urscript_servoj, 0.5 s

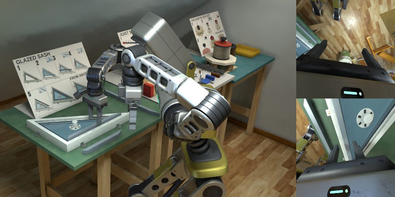R joints 98 45 -92 120 -83 90 30, 369 -144 85, 0 0 -100, 71 -70 0, 43. L joints 10 128 36 121 -32 102 -133, 229 253 319, 0 0 -100, 0 100 0, 110. Torso joints 265. Base. Camera 290 1282 906, -10 -89 -45, -100 8 6
servoj([1.7128, 0.7793, -1.6078, 2.0883, -1.4552, 1.5715, 0.5154]) # right
rq_move(156) # right
servoj([0.1794, 2.2362, 0.6316, 2.1065, -0.5599, 1.7791, -2.3219]) # left
rq_move(0) # left
set_torso([0.265])
set_base([0.000, 0.000, 0.0000])

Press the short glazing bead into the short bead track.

servoj([1.7235, 0.4972, -1.5752, 2.0229, -1.4230, 1.5719, 0.7330]) # right
